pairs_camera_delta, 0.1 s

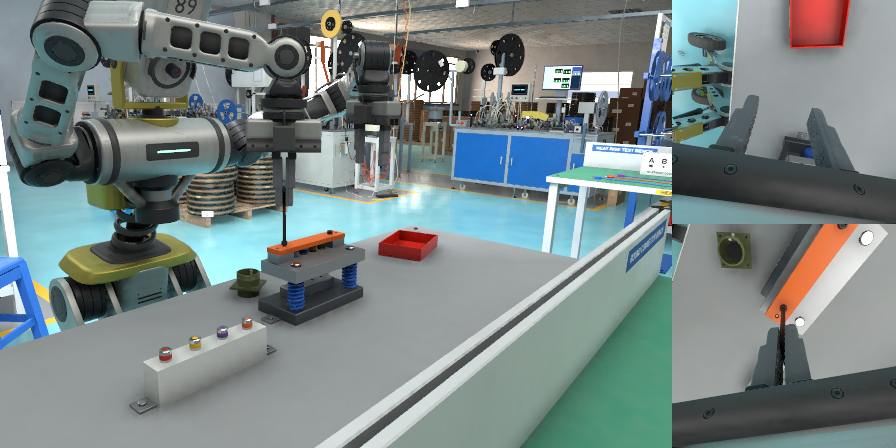R -81 -41 798, -2 97 23, 99 0 11, 5. L 75 -139 1090, -2 97 23, 76 17 -63, 50. Base. Camera 1143, 2 -97 -24

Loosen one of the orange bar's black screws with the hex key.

R: position x=+2 y=+0 z=+1 rotation rx=+0.8 ry=-29.2 rz=-6.9 grip=-5 | L: position x=+0 y=+0 z=+0 | base forward=+0 left=+0 turn_left=+0.0
